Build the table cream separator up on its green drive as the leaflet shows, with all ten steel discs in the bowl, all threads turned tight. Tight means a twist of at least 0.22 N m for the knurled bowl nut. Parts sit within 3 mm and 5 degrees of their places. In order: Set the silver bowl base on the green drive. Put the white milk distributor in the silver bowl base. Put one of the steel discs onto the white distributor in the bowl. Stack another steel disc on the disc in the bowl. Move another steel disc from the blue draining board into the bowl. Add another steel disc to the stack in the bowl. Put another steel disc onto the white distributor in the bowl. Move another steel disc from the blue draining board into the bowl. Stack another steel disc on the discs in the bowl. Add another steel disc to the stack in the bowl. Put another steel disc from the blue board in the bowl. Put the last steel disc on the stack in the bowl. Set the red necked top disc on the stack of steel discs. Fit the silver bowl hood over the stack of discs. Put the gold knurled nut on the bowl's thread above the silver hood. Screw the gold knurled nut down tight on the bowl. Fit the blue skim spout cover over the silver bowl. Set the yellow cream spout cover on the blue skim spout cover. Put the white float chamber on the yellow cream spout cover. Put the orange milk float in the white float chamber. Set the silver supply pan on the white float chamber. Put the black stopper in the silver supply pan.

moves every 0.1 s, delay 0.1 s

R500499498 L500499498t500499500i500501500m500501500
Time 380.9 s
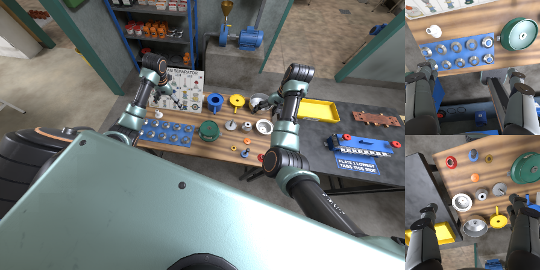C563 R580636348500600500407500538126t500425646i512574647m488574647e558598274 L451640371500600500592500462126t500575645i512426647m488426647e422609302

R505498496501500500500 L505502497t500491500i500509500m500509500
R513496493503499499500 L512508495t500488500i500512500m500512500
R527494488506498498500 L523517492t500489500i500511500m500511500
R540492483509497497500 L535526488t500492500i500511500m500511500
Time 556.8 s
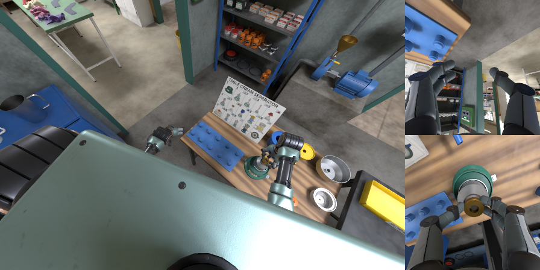C563 R585680303501600498542498409027t500478645i512520646m488525647e555623230 L453687358508580560401500513063t500541646i512461647m488461647e418620252

R498499499500525501500i500492497m500480493
R497499499500524501500
R496499499500523500500i500495498m500478492
R495499499500515500500
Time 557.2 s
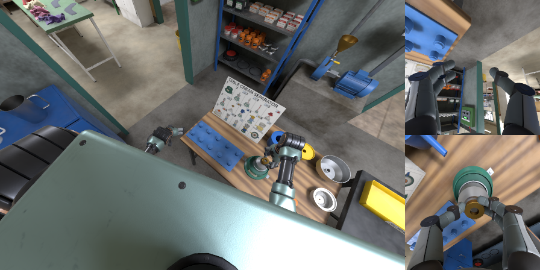C563 R586680303500600498508498400024t500480645i512516645m488527647e556623230 L453687358508580560401500513063t500541646i512461647m488461647e418620252

R493499499t500515494i500498500m500476492
R493499499500502501500
hold
hold
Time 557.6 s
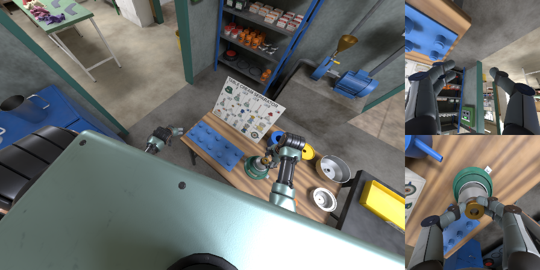C563 R586680302500600498499498400023t500481644i512514645m488527647e556623230 L453687358508580560401500513063t500541646i512461647m488461647e417620252

R493498500500495501500t500511496i500500499m500483495
R493497500500490501500t500504499i500500499m500494499
R493497499500492501500t500499500i500501500m500501500
R493497499t500498500i500501500m500502500
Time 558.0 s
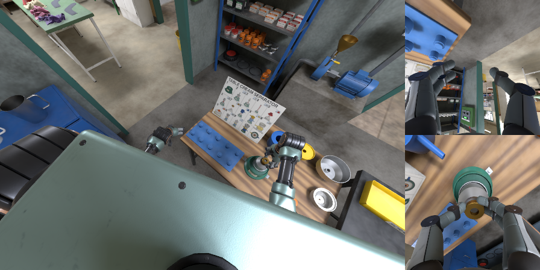C563 R586680303500600498508498400025t500480645i512516645m488527647e555623230 L453687358508580560401500513063t500541646i512461647m488461647e417620252

R494498499500499501500t500497499i500502500m500503499
Rt500497500i500503500m500503500
Rt500489500i500514500m500508499
Rt500491501i500516501m500505500
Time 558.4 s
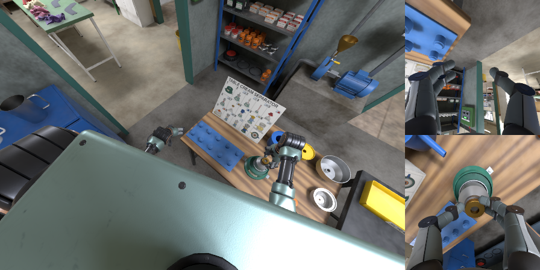C563 R586679303500600498509498400036t500474645i512522645m488532647e556623230 L453687358508580560401500513063t500541646i512461647m488461647e418620252

Rt500493501i500516501m500501500
R499499499t500496501i500507501m500498500
Rt500495500i500504500m500501500
Ri500501500
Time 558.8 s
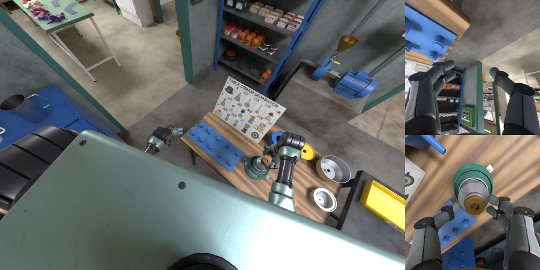C563 R586679303500600498509498400051t500467646i512535647m488534647e556623230 L453688358508580560401500513063t500541646i512461647m488461647e419620252

Rt500497500
hold
Rt500499500
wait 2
R500494499t500494500i500505500m500506500
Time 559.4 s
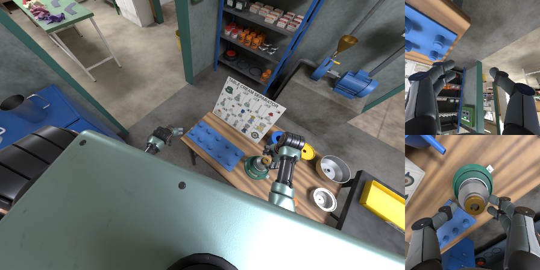C563 R585679303499600498509498400056t500463646i512536646m488536647e556623230 L453688358508580560401500513063t500541646i512461647m488461647e419620252

R500487499t500486500i500514500m500514500
R500477499t500479500i500522500m500522500
R500470499t500475500i500525500m500525500
R500474499t500476500i500525500m500525500
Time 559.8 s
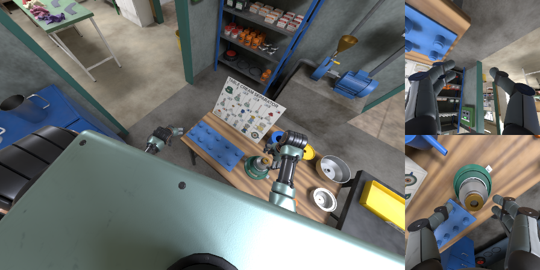C563 R585674303500600498509498400080t500451646i512548647m488548647e556623230 L453688358508580560401500513063t500541646i512461647m488461647e418620252

R500482499m500517499
R500491499i500509499m500509499
Rt500495500
Rt500498500i500501500
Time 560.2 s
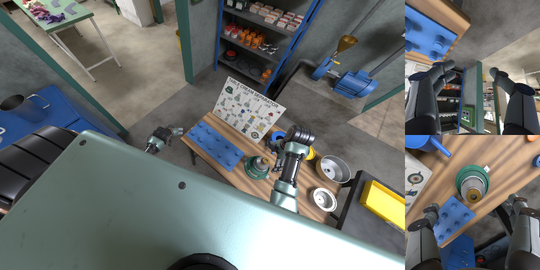C563 R585666303500600498509498400126t500427646i512573647m488573647e556623232 L453688358508580560401500513063t500541646i512461647m488461647e418620252

Rm500501500
B500500501
B501497508
B503491521
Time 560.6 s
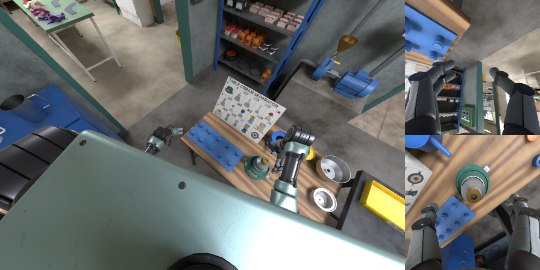C563 R585666303499600498509498400126t500425646i512574647m488574646e556622231 L453688358508580560401500513063t500541646i512461647m488461647e418620252

B505483536
B507477549
B509473560
R502500498 B511470568
